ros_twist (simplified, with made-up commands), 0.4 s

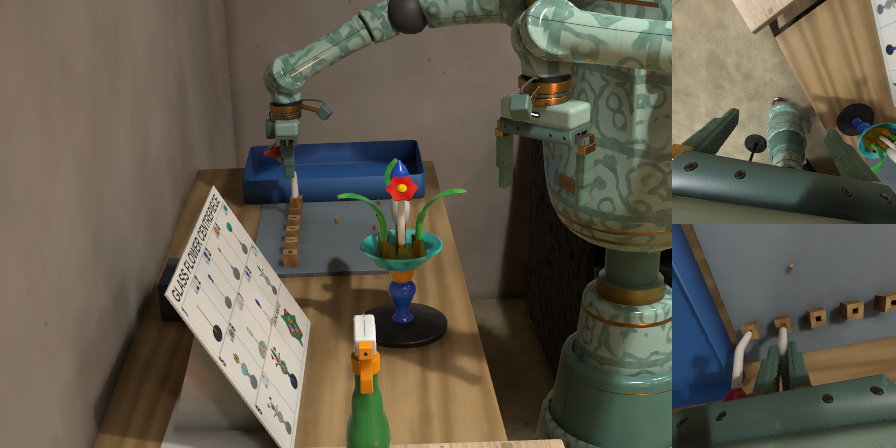R 483 -558 121, 1 0 -100, 34 94 0, 11. L 409 344 361, -1 0 -100, 42 -91 0, 110. Base. Camera 1118 1500 847, -31 -88 -37, -94 35 -4

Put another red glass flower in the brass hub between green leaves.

right_twist: {linear: {x: -0.001, y: -0.001, z: 0.044}, angular: {x: 0.00, y: 0.00, z: 0.00}}
right_gripper: {position: 0.006}
left_twist: {linear: {x: 0.000, y: 0.000, z: 0.000}, angular: {x: 0.00, y: 0.00, z: 0.00}}
left_gripper: {position: 0.110}
cmd_vel: {linear: {x: 0.000, y: 0.000}, angular: {z: 0.000}}
